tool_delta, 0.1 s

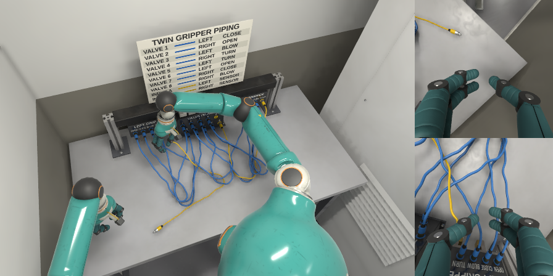R -146 968 644, -10 99 -10, -68 -14 -72, 15, tips 0 -16 146, 12 16 147, -12 16 147. L -290 927 318, -1 100 0, -55 0 -83, 15, tips 0 17 146, 12 -16 146, -12 -15 147. Base. Camera 1128, 2 82 58, 100 -2 0

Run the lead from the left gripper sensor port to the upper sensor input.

R542544516503506465499t500500500i500500500m500499500 L500500500t500501500i500499500m500500500 B500500500
